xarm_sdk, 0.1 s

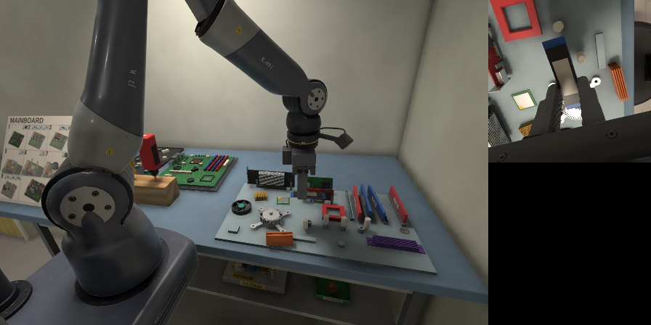R 313 -316 114, 0 -1 -100, -100 -10 0, 21. Base. Camera -183 -334 424, 86 28 -42, 27 -96 -7
arm.set_servo_cartesian([313.3, -316.2, 114.2, -179.8, -0.6, -84.4])
arm.set_gripper_position(165)
base.move(0.0, 0.0, 0.0)

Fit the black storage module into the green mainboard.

arm.set_servo_cartesian([337.1, -267.3, 119.6, -179.7, 0.1, -84.9])
arm.set_gripper_position(0)
base.move(0.0, 0.1, 0.0)
